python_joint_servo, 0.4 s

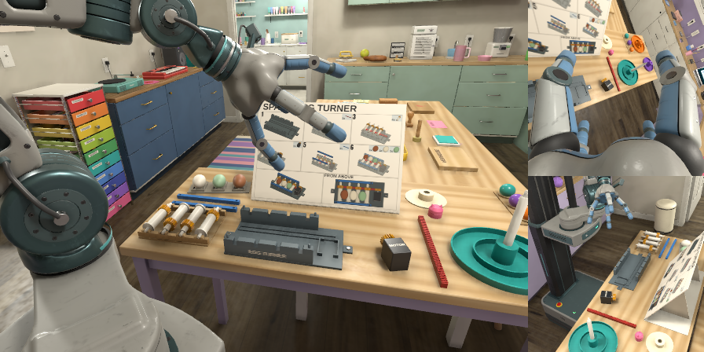R joints -54 86 -29 135 16 23 95, 439 -138 337, 51 -61 -61, -76 -65 1, 160, tips 0 -93 158, 93 0 158, 0 93 158, -93 0 158. Torso joints 581. Base. Camera -84 -256 493, 84 32 -44, 34 -94 -4
arm.servo_j([-0.945, 1.494, -0.510, 2.355, 0.274, 0.394, 1.652])
arm.gripper.move(0.160)
arm.move_thumb(0.000, -0.093, 0.158)
arm.move_index(0.093, 0.000, 0.158)
arm.move_middle(0.000, 0.093, 0.158)
arm.move_ring(-0.093, 0.000, 0.158)
torso.move(0.581)
base.move(0.000, 0.000, 0.000)

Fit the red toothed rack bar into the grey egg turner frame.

arm.servo_j([-0.943, 1.500, -0.515, 2.358, 0.269, 0.396, 1.650])
base.move(0.050, 0.001, 0.062)
